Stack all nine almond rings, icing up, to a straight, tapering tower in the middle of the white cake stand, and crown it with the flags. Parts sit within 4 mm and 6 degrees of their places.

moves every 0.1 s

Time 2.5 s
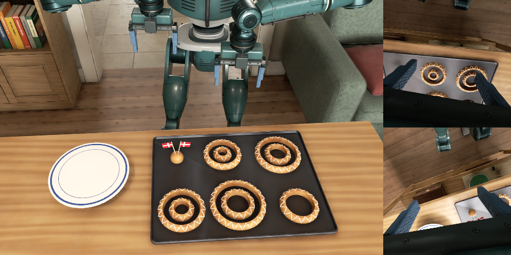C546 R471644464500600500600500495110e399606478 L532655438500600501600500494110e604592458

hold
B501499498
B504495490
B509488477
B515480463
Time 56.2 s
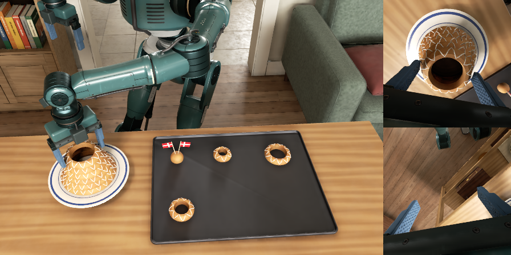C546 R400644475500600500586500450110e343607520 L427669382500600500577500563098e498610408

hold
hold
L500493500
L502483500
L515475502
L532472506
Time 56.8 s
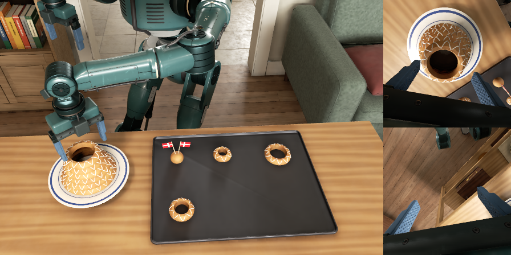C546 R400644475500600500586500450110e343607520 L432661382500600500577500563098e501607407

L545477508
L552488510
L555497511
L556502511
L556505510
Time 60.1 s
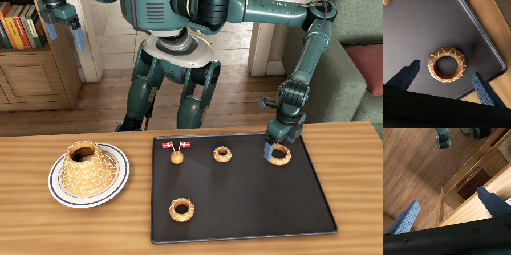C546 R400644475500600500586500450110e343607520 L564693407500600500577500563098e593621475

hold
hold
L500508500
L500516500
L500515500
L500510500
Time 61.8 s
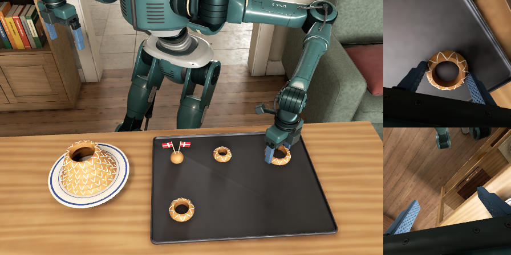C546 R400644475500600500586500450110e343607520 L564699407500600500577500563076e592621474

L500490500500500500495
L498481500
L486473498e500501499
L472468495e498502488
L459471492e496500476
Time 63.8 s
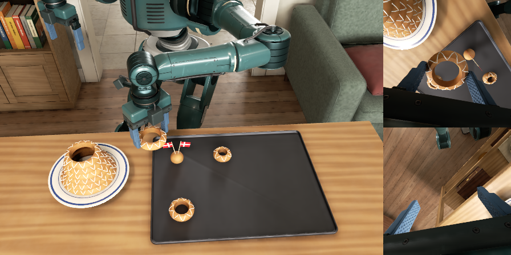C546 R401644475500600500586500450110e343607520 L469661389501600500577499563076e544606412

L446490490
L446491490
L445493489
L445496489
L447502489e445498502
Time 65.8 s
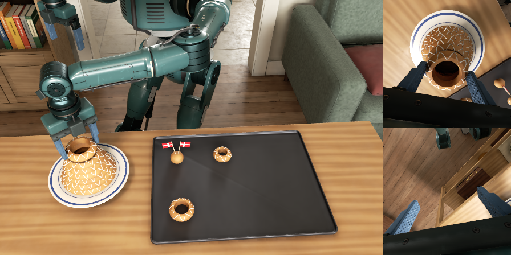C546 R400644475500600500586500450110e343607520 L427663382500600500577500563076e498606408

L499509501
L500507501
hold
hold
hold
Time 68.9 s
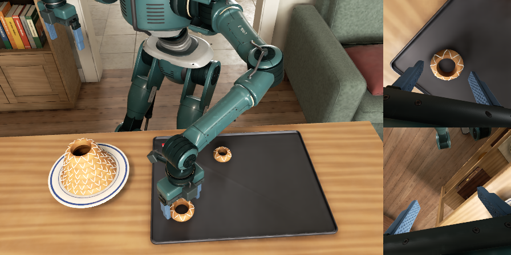C546 R400644475500600500586500450110e343607520 L492694359500600500577500563086e544619411

hold
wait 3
L499508501
L498515501
L499515501
L500509501
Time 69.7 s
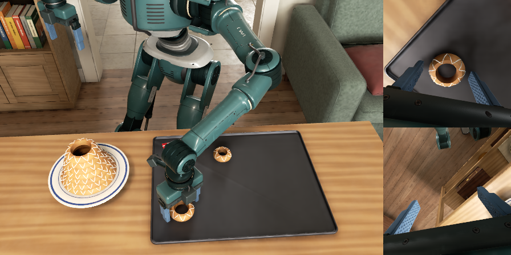C546 R400644475500600500586500450110e343607520 L491699359500600500577500563086e543621411

L500504500
hold
hold
hold
L500500500500500500474
hold
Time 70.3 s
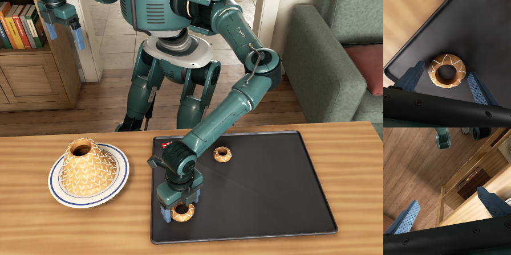C546 R400644475500600500586500450110e343607520 L491699359500600500577500563078e542622411

hold
hold
hold
hold
L500495500
L500485500500500500493
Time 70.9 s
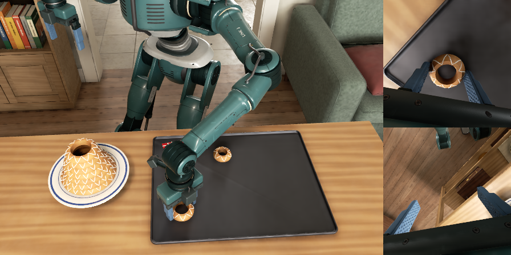C546 R400644475500600500586500450110e343607520 L491699359500600500577500563065e542621411

L497471501500500500504
L493456503
L487449505e499478500
L479450507
L470455510
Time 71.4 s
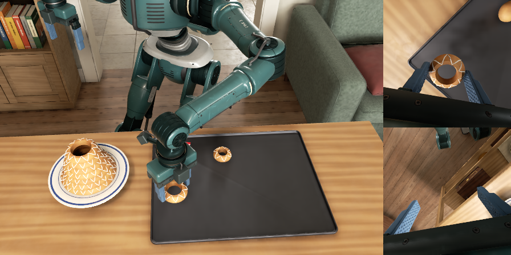C546 R401644475500600500586500450110e343607520 L486676361500600500577500563065e543612411

L463461513
L458467515
L454473516
L451479517
L449484518
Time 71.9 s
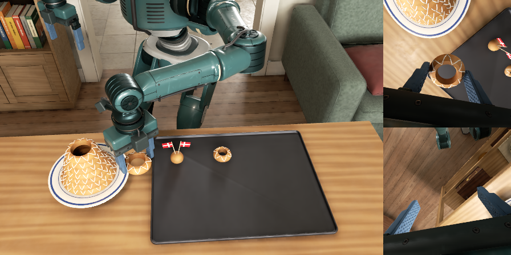C546 R400644475500600500586500450110e343607520 L463659369501600500577500563065e528606407

L448488518
L448492518e457492500
L448497518
L449502517500500501500
L459506514
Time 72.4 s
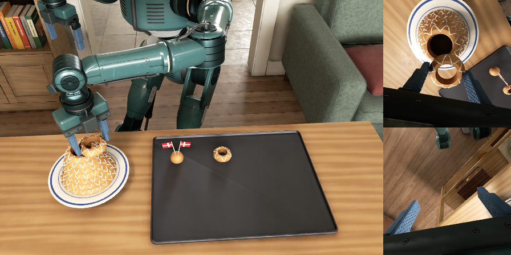C546 R400644475500600500586500450110e343607520 L434656379500600500577500563065e504603408

L474509509
L487507505
L495504502
hold
hold
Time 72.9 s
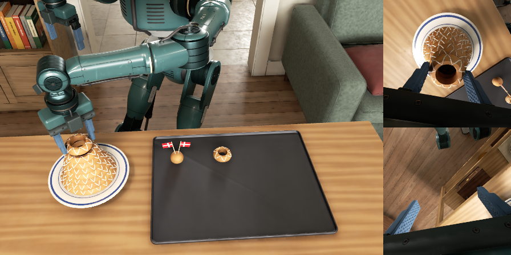C546 R400644475500600500586500450110e343607520 L427659382500600500577500563065e498605409

hold
hold
L501505500
L501509500
L501507500
L500502500
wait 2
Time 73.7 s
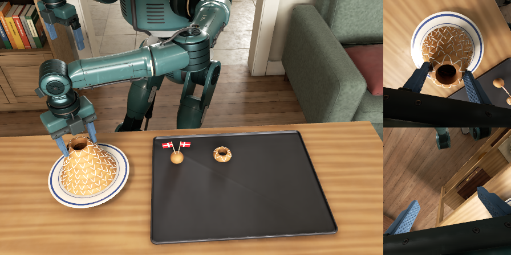C546 R400644475500600500586500450110e343607520 L427661382500600500577500563065e498606408

L500500500500500500510
L500500500500500500508
hold
hold
L500495500
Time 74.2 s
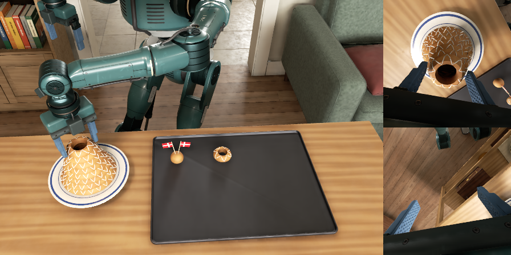C546 R400644475500600500586500450110e343607520 L427661382500600500577500563073e498606408

L500486500
L506477502
L518472505
L532477508
L544489512
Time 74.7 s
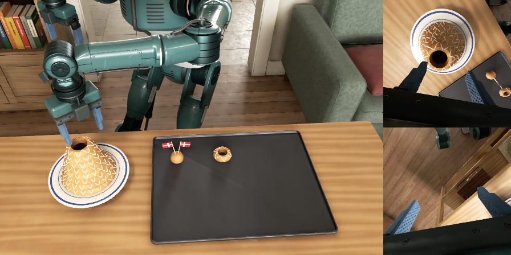C546 R400644475500600500586500450110e343607520 L434650384500600500577500563073e506601408

L551500514
L553505514
L552508514e554503506
L551510514e550505509
L551512514e551508513
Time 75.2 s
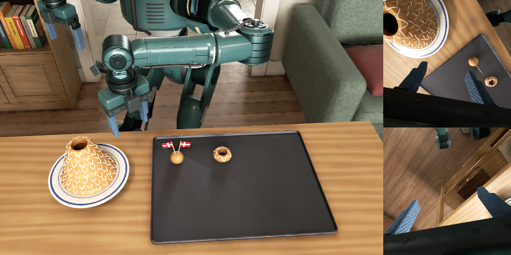C546 R400644475500600500586500450110e343607521 L462653391499600500577501563073e536602410

L551514513e549510516
L550516513
L550517513
L550519513
L548521513
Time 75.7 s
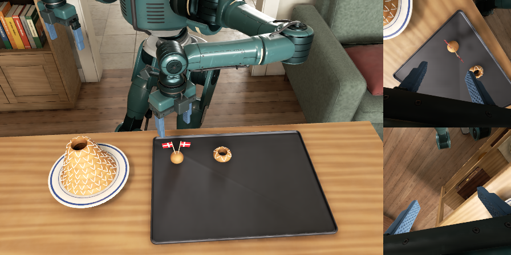C546 R400644475500600500586500450110e343607521 L489661398499600500577500563073e562609421

L547523513
L545525512
L543529512500500499500
L540533511
L535537509
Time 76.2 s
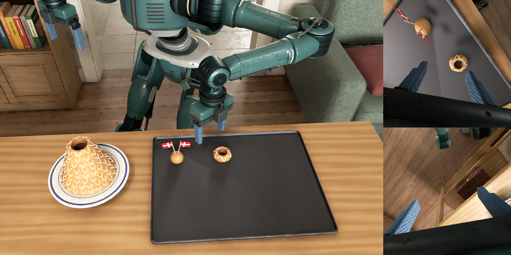C546 R400644475500600500586500450110e343607521 L513676405500600500578500563073e580616440

L528541507
L518537505
L509527502
L503515500
L500506500
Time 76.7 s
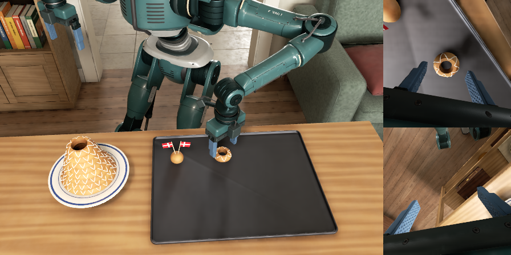C546 R400644475500600500586500450110e343607520 L522693407500600500577500563073e584617446

hold
hold
hold
L499508500
L499516500
L500515500
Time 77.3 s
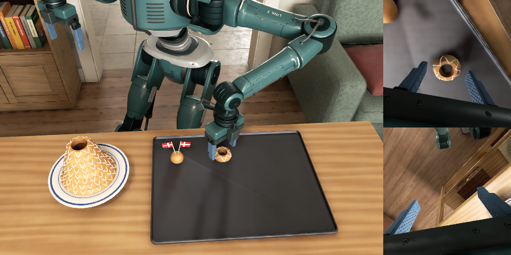C546 R400644475500600500586500450110e343607520 L522696407500600500577500563073e583617445

L500509500
L500504500
hold
hold
L500500500500500500474
hold
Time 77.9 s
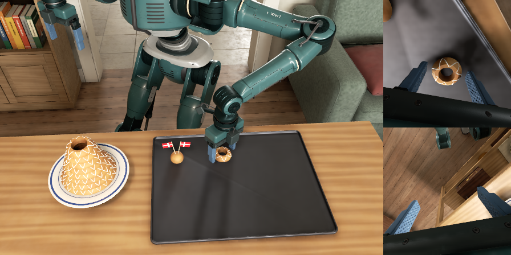C546 R400644475500600500586500450110e343607520 L522699407500600500577500563072e582617444

hold
hold
hold
hold
L500499500
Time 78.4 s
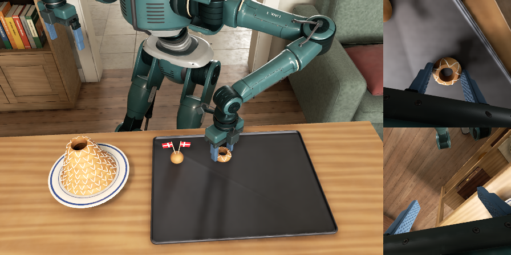C546 R400644475500600500586500450110e343607520 L522699407500600500577500563053e582617444

L500491500500500500493
L499480499500500500504
L493467498
L485457496
L476455494
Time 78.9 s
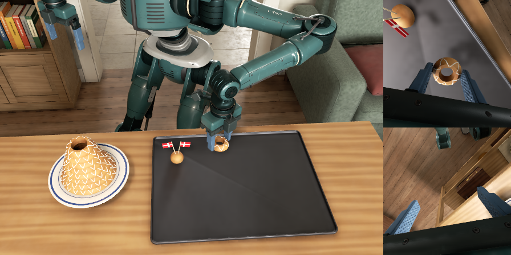C546 R401644475500600500586500450110e343607520 L517683406500600500577500563053e583617444

L469459492
L463464490
Re500500501 L460467489e471488465
L457471489e468483466
L456473488
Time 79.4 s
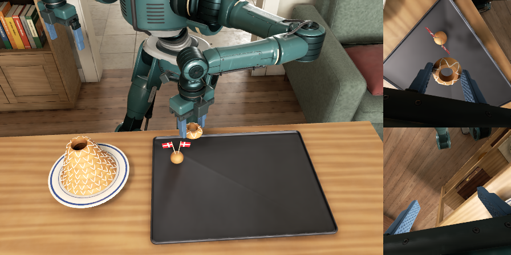C546 R400644475500600500586500450110e343607521 L496664400501600500577499563053e569612427

L454476488
L453478487
L452480487
L452482487
L452484487
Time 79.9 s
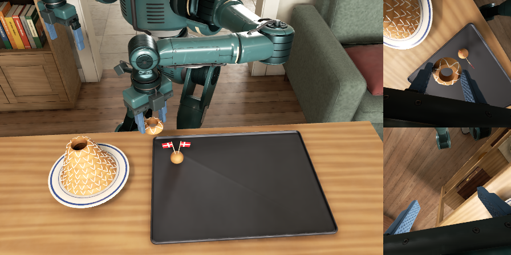C546 R400644475500600500586500450110e343606521 L470653393501600501577499563053e546604413

L451486487
L450488486
L449490486
L449494486e448492497
L450499487
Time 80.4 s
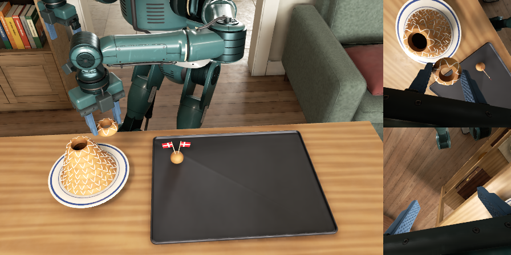C546 R400644475500600500586500450110e343607520 L443648386501600501577499563053e518599407

L452506487
L457513488
L472516491
L488516495
L497510497
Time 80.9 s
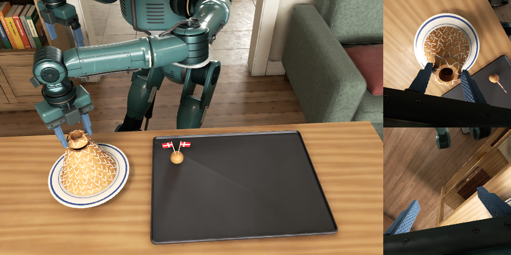C546 R400644475500600500586500450110e343607521 L427654382500600500577500563053e498602409

hold
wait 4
L501500500
hold
hold
hold
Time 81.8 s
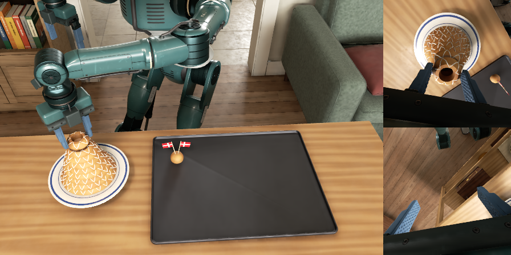C546 R400644475500600500586500450110e343607521 L427655382500600500577500563053e498603409

L500505500
L500510501
L500508501
hold
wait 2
L500500500500500500510
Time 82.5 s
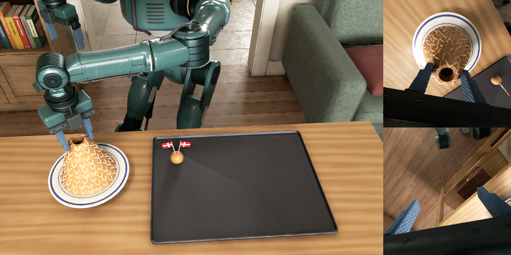C546 R400644475500600500586500450110e343607521 L427657382500600500577500563053e498604409

L500500500500500500508
hold
hold
L500499500
L500491500
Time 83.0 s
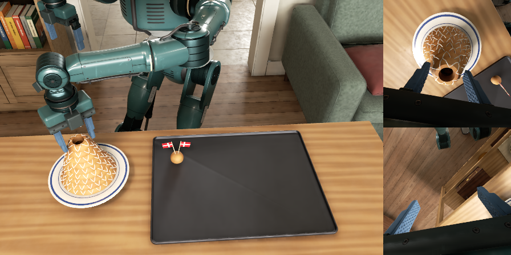C546 R400644475500600500586500450110e343607521 L427657382501600500577500563061e498604409

L503481501500499500500
L518476507500495500500
L535478512500491500500
L547489516500488501500
L551503518501487500500
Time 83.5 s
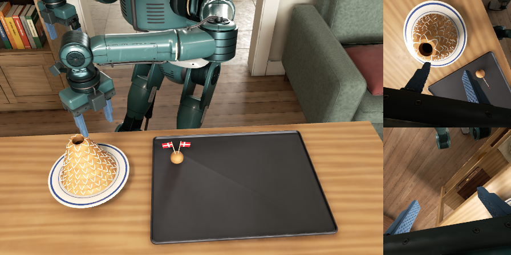C546 R401644475500600500586500450110e343607521 L443648388500600499568501574061e513599408

L552513518501487500500
L551519518501487500500e554506506
L550523518501486500500
L549525518501486499500
L547528517501487499500
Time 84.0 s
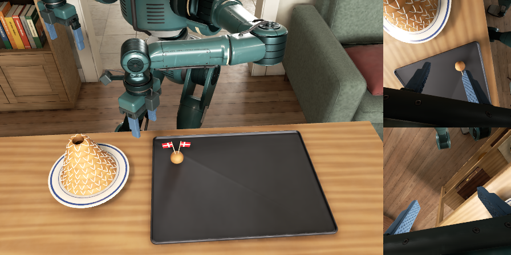C546 R400644475500600500586500450110e343607521 L470659397500600500547500588061e542604411

L544531516500487500500
L540534514500487500500
L534535512501488500500
L522529508501491500500
L510520504500494500500
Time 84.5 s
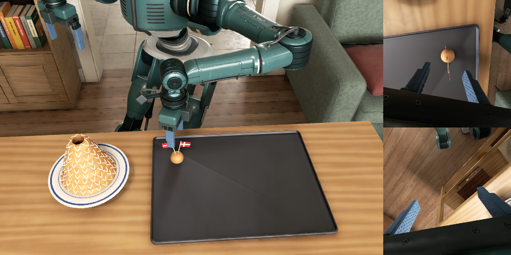C546 R401644475500600500586500450110e343607521 L487676403499600500528500596061e560612420

L503510502
hold
hold
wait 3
L499500499
hold
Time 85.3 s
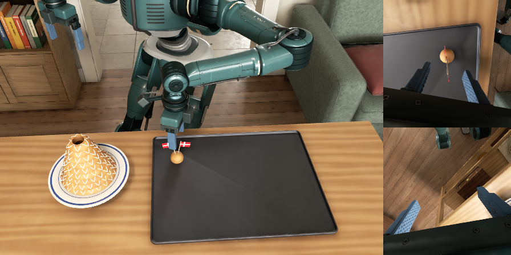C546 R400644475500600500586500450110e343607521 L487677403500600500527500596061e561613420

L499500500
hold
hold
L500509500
L500520500
L500531501e495504497
